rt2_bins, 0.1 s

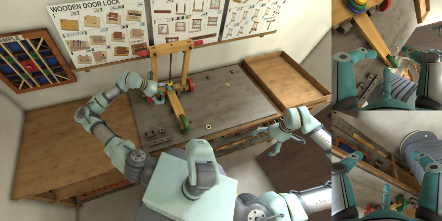R 425 -319 990, 1 0 -100, -71 70 0, 118, tips 0 -67 147, 58 33 147, -58 33 147. L 488 276 1024, 40 -62 -67, 45 -51 73, 59, tips 0 46 146, 29 -16 135, -29 -17 136. Base. Camera -96 54 1780, 53 19 -83, 36 -93 2

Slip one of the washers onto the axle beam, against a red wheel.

0 128 128 128 128 128 128 43 128 128 128 128 128 128 128 128 128 125 113 125 139 136 128 167 128 125 125 127 129 127 129 129 127 128 128 128
